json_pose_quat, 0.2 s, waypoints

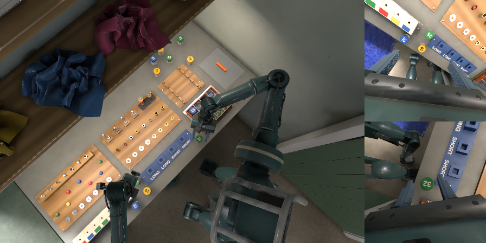R 287 -237 83, -7 54 -84, 99 13 0, 52. L 472 90 231, 0 0 -100, 0 -100 0, 110. Base. Camera 292 -33 1239, 9 -21 -97, -93 -38 0
{"right": {"position": [0.287, -0.237, 0.083], "rotation": [0.213, -0.630, -0.723, -0.188], "gripper": 0.052}, "left": {"position": [0.472, 0.090, 0.231], "rotation": [0.000, 1.000, 0.000, 0.000], "gripper": 0.110}, "base": [0.000, 0.000, 0.000]}

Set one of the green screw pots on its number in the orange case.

{"right": {"position": [0.287, -0.237, 0.076], "gripper": 0.044}}
